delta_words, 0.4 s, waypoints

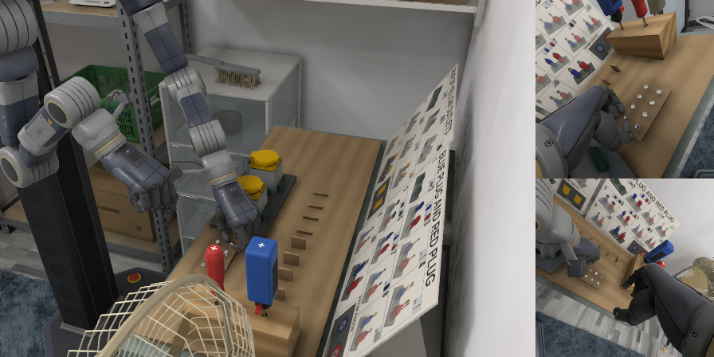R -217 560 743, 0 100 0, 94 0 -34, 26, tips 15 18 124, 15 75 125, 6 43 74, -10 41 66, -21 39 60. L -86 719 820, -8 99 -7, -66 0 75, 7, tips 17 -31 106, 18 -63 108, 6 -44 75, -10 -40 66, -21 -39 60. Base. Camera 743, -1 55 83, 100 1 0

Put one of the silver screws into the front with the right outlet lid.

R right 0 tipaway 0 open 1t500500500i500500500m500500500r500500500l500500500 L right 0 close 7t500496500i500508500m500500500r500500500l500500500 B500500500
